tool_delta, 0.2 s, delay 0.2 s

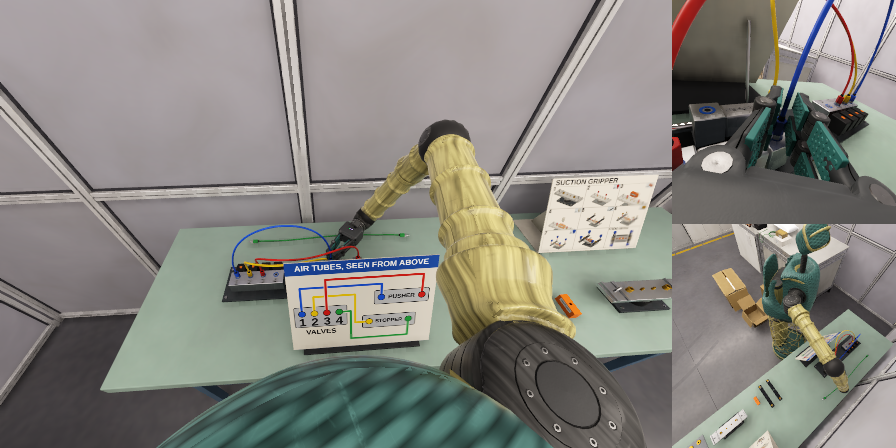R -11 743 563, -59 5 -81, -81 1 59, 15. Base. Head -30 46. Camera 833, 0 72 69, 100 0 0

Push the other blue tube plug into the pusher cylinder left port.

R501500499500500500515 B500500500
